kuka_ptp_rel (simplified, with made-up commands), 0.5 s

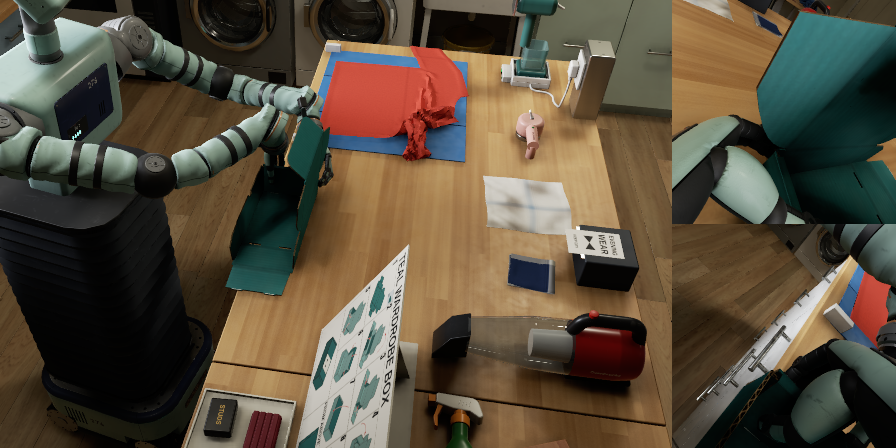R joints 83 -1 -60 52 105 -86 -9, 450 174 934, 2 -22 -97, -13 97 -23, 16, tips 13 22 104, 17 49 103, 4 52 103. L joints 29 43 -14 89 111 -65 64, 534 183 965, -14 -95 -29, -93 3 37, 68, tips 12 1 104, 18 -79 106, 3 -80 105. Torso joints 277. Base. Camera 1010 -1021 1966, -23 70 -67, 94 33 2

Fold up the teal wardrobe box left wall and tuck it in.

R: PTP_REL {A1 -0.14, A2 0.49, A3 -0.08, A4 1.01, A5 0.00, A6 -0.12, A7 0.55}
R: GRIP(0.7)
L: PTP_REL {A1 0.03, A2 0.16, A3 0.09, A4 -0.07, A5 0.21, A6 -0.13, A7 -0.08}
L: GRIP(68.2)
